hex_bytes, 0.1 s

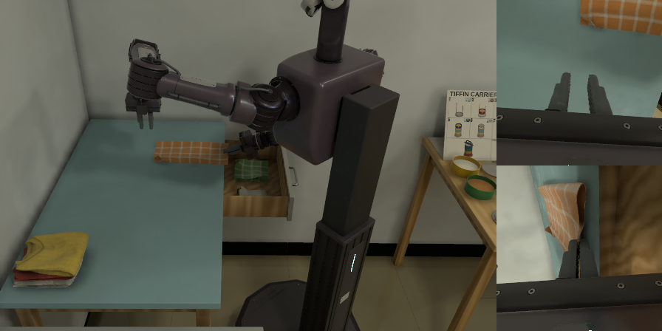R -45 999 1531, -93 38 -3, 38 93 1, 2. L -321 796 1373, -1 99 14, 100 1 3, 22. Base. Camera 1868, 2 57 82, 100 -4 0

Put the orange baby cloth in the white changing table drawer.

8037BF7F27BF8047FCFFF800800800800800800CD0800800800
